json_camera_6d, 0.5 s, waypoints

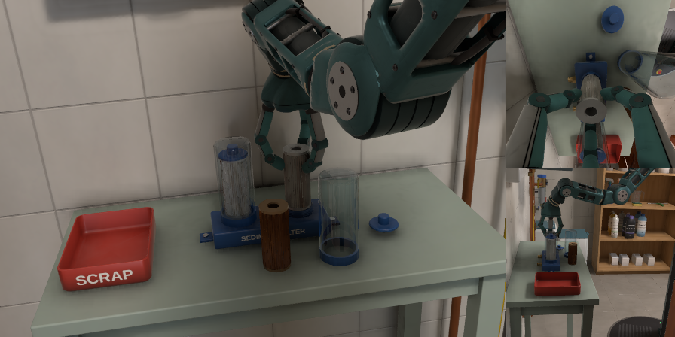R 69 -14 853, 7 91 41, -41 40 -82, 33, tips 0 -24 151, 22 13 151, -22 13 151. Camera 454, -7 -91 -40
{"arm": {"position": [0.069, -0.014, 0.853], "rotation": [0.911, 0.111, -0.398, -0.408, 0.398, -0.821], "gripper": 0.033, "thumb": [0.000, -0.024, 0.151], "index": [0.022, 0.013, 0.151], "middle": [-0.022, 0.013, 0.151]}}

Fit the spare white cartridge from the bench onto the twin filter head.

{"arm": {"position": [0.070, -0.010, 0.853], "rotation": [0.910, 0.104, -0.402, -0.409, 0.387, -0.827], "gripper": 0.036, "thumb": [0.000, -0.027, 0.151], "index": [0.023, 0.013, 0.151], "middle": [-0.023, 0.013, 0.151]}}
